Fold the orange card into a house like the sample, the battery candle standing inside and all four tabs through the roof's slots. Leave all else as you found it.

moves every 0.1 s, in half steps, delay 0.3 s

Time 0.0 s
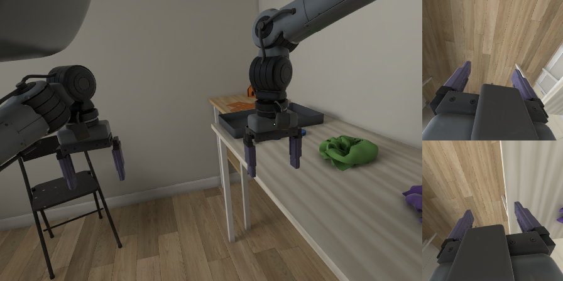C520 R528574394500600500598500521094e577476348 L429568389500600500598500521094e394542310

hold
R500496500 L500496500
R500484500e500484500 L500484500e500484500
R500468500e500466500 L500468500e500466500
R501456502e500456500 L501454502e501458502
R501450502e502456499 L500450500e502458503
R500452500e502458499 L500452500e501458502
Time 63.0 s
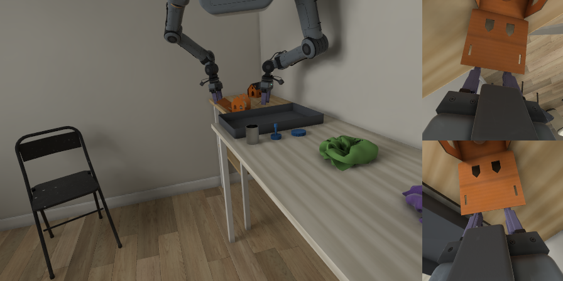C520 R569596664487599507549500587050e614519589 L503596701512599493451500413050e446484670

R465474520 L538474480
R461478521 L541476478499500498500
R459482522502500503500 L543482476496500495500
R457486524505500506500 L541486475495500491500
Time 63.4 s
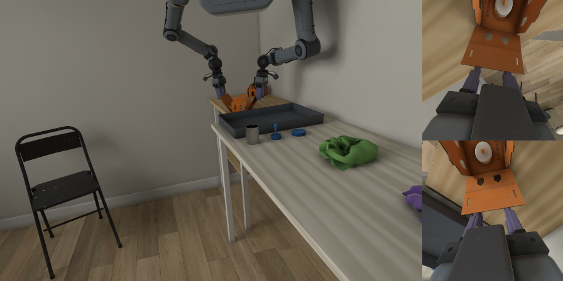C520 R562589668487599507549500587050e606520592 L510589697512599493451500413050e447482671

R461492521506500511500 L543492476494500489500
R463496521507500512500 L537496479494500489500
R472500517507500512500 L532500485493500488500
R477502513507500512500 L523502487492500486500
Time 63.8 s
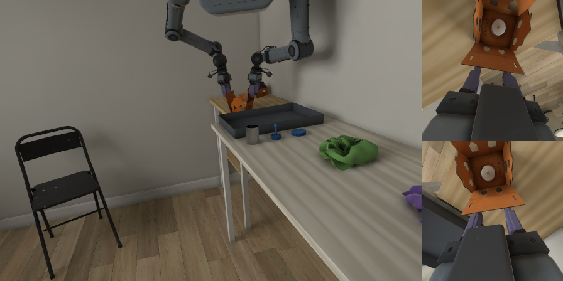C520 R553585673484598509549500587050e602521596 L519585691516598491451500413050e448483671

R480504511507500512500 L517504489493500488500
R485506510507500512500 L515506490496500488500
R488506507505500509500 L515506493495500491500
R488506504503500508500 L511506494495500494500
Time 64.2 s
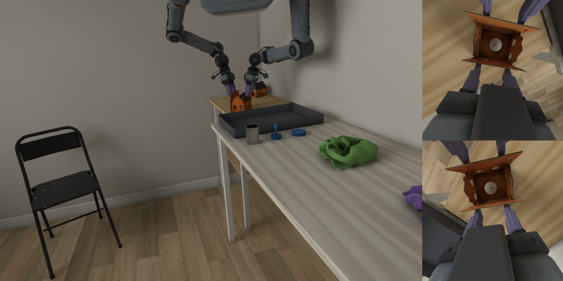C520 R547585676475596514549500587050e605520597 L525585688525596485451500413050e449485670

R491506505 L509506495
R492506503 L508506494
R492506503 L506506495
R492506503 L506506495
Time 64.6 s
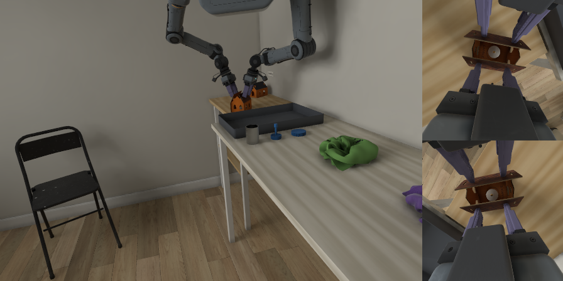C520 R544587678469593517549500587050e606520597 L528587687531593482451500413050e449486669

R495506504 L505506496
R497504502 L505506496
R497504502 L503506498
R496504501 L503506498
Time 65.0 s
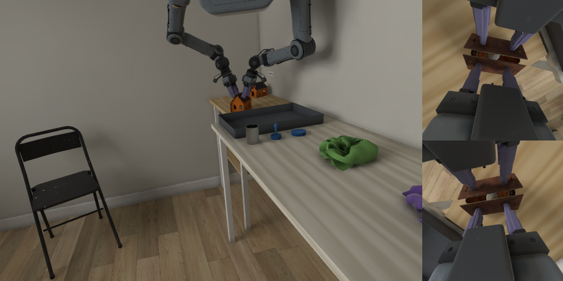C520 R542588679469593517549500587050e606520598 L530588686531593482451500413050e450487669

R496504501
R496506501 L503506498
hold
hold
